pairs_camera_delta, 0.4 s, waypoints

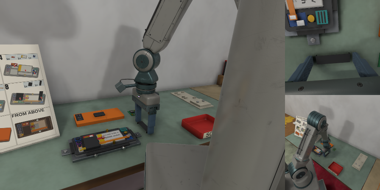R 5 101 624, -4 94 34, -46 -32 83, 82. Base. Camera 325, 5 -94 -34

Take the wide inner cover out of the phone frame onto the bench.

position x=-9 y=-21 z=-18 rotation rx=+0.2 ry=+0.2 rz=+0.3 grip=-20 | base forward=+0 left=+0 turn_left=+0.0
